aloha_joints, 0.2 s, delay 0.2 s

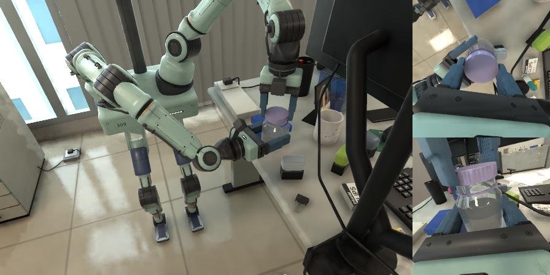R joints -22 77 10 61 79 58 42, 386 330 142, -16 99 0, 99 16 0, 72. L joints 40 20 41 89 145 -70 150, 387 326 210, 0 0 -100, 60 80 0, 61. Torso joints 288. Camera 914 0 619, -76 18 -63, 28 96 -7
[0.705, 0.351, 0.714, 1.547, 2.531, -1.215, 2.616, 0.65, -0.376, 1.353, 0.169, 1.058, 1.372, 1.019, 0.733, 0.77, 0.288]

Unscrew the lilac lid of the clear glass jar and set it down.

[0.699, 0.330, 0.722, 1.515, 2.550, -1.262, 2.599, 0.53, -0.377, 1.351, 0.168, 1.060, 1.372, 1.017, 0.733, 0.66, 0.288]
